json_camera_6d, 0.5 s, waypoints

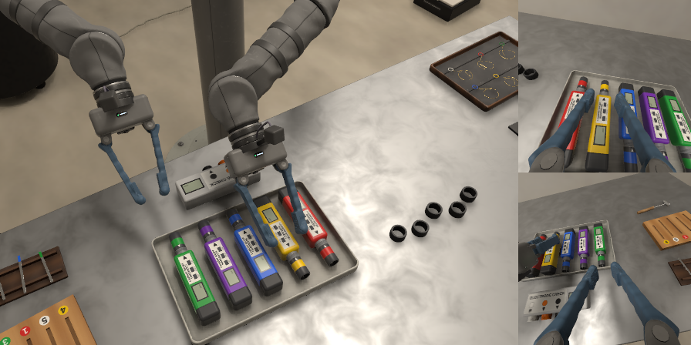R -187 34 834, 34 94 8, -89 35 -28, 26. L 45 102 828, 37 93 -3, -90 34 -28, 42. Camera 1566, 0 -62 -78
{"right": {"position": [-0.187, 0.034, 0.834], "rotation": [0.289, -0.028, -0.957, -0.894, 0.350, -0.280], "gripper": 0.026}, "left": {"position": [0.045, 0.102, 0.828], "rotation": [0.253, -0.126, -0.959, -0.896, 0.345, -0.281], "gripper": 0.042}}

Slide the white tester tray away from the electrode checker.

{"right": {"position": [-0.186, 0.040, 0.838], "rotation": [0.289, -0.027, -0.957, -0.894, 0.349, -0.280], "gripper": 0.000}, "left": {"position": [0.041, 0.011, 0.866], "rotation": [0.193, -0.049, -0.980, -0.948, 0.247, -0.199], "gripper": 0.042}}
